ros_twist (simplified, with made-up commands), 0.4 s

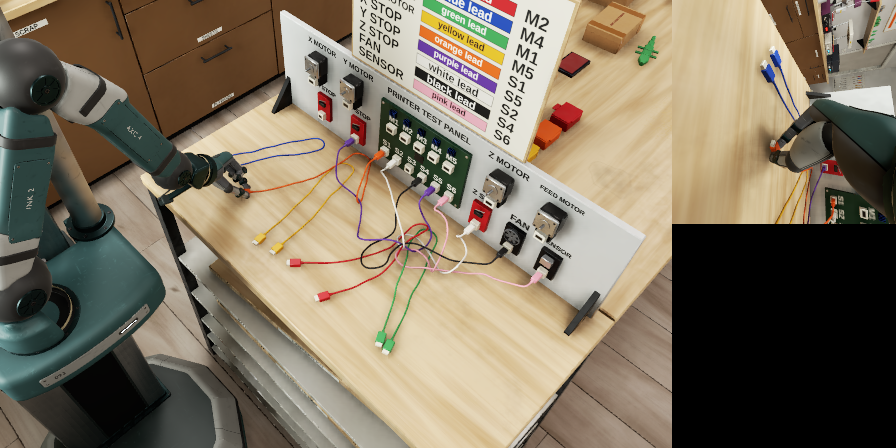R 9 481 14, 39 38 -84, -69 73 1, 2, tips 15 34 124, 16 56 126, 7 44 65. Base. Camera 784 6 1009, -44 43 -78, 70 71 -1

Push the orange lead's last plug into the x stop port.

twist: {linear: {x: -0.005, y: 0.014, z: 0.001}, angular: {x: -0.34, y: 0.48, z: -0.61}}
gripper: {position: 0.000}
thumb: {thumb_x: 0.002, thumb_y: -0.003, thumb_z: 0.002}
index: {index_x: -0.001, index_y: 0.002, index_z: 0.002}
middle: {middle_x: 0.000, middle_y: -0.002, middle_z: 0.007}
cmd_vel: {linear: {x: 0.000, y: 0.000}, angular: {z: 0.000}}
